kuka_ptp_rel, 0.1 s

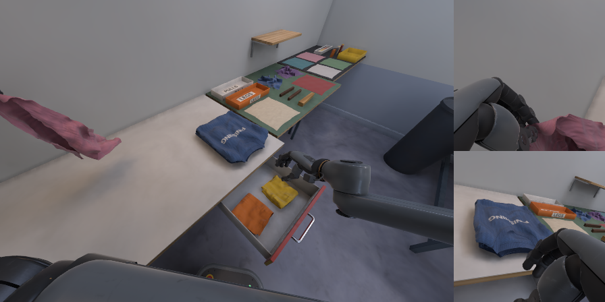R joints 48 92 -82 136 13 -24 97, 479 -143 956, 5 36 -93, 96 23 14, 40, tips 17 18 123, 26 75 124, 6 75 125, -15 75 121. L joints -28 64 68 121 66 -78 14, 379 622 1251, 32 20 -93, -88 -30 -37, 0, tips 18 -46 120, 25 -59 125, 6 -56 123, -13 -53 121. Torso joints 685. Base. Head 9 49. Camera 127 14 1437, 65 10 -75, 15 -99 0

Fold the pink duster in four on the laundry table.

R: PTP_REL {A1 0.16, A2 -0.19, A3 -0.08, A4 -0.10, A5 0.21, A6 -0.12, A7 -0.14}
R: GRIP(40.4)
L: PTP_REL {A1 0.02, A2 0.09, A3 -0.18, A4 -0.18, A5 -0.04, A6 0.13, A7 -0.02}
SET_base({forward -26.5, left -0.4, turn_left 1.95})
